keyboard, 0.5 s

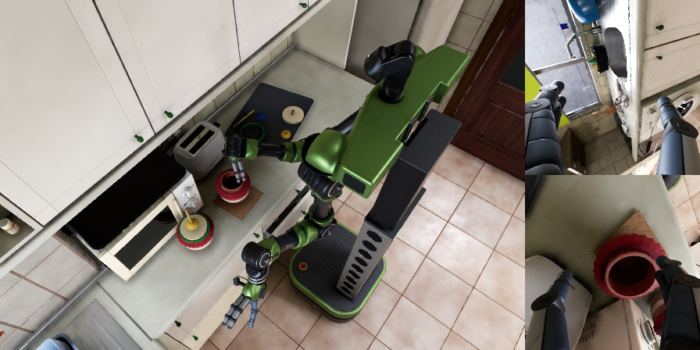R -173 1319 881, 0 100 -1, 33 -1 -94, 120, tips 0 -68 148, 12 69 148, -12 69 148. L -131 1280 236, -40 33 -85, 43 89 15, 126, tips 0 75 145, 12 -74 147, -12 -74 147. Base. Camera 2382, -4 84 53, 100 5 0

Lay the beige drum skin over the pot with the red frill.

R> d55 f13 w106 e7 l1 z5 thumb 0 -4 -2 index 0 2 -1 middle 0 3 -1
